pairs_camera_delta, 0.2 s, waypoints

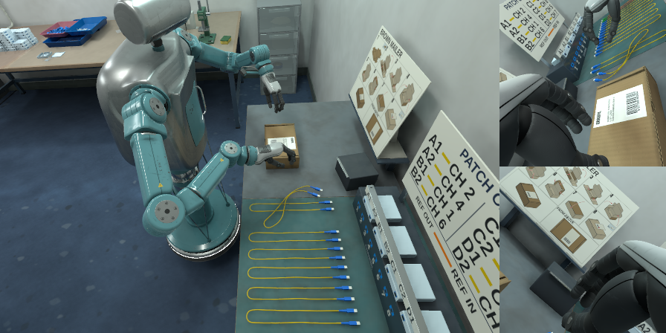R 129 -15 937, 61 46 65, 77 -53 -34, 18, tips 15 30 124, 21 63 126, 4 63 126. L 103 -252 1119, 15 78 61, -46 -49 73, 40, tips 15 -19 125, 21 -74 126, 4 -74 125. Base. Camera 1621, -7 -68 -73

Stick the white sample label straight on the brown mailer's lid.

done
